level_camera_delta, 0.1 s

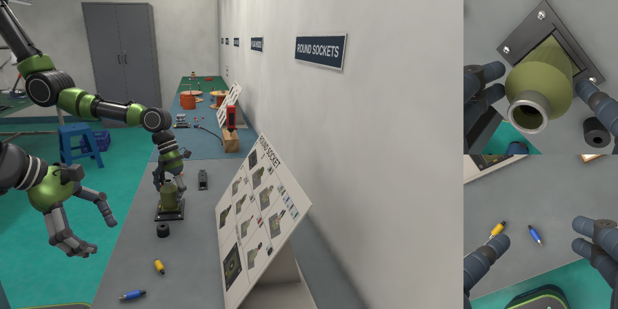R -252 339 451, 56 82 -5, -19 7 -98, 58, tips 0 -38 145, 12 37 147, -12 37 147. L -204 459 830, -15 98 14, 74 20 -64, 66, tips 0 42 145, 12 -41 146, -12 -41 146. Base. Camera 531, 0 37 93, 100 0 0

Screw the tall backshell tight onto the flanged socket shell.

R500500500500500500501t500500500i500500500m500500500 L501500499498460501501t500500500i500500500m500500500 B500500500
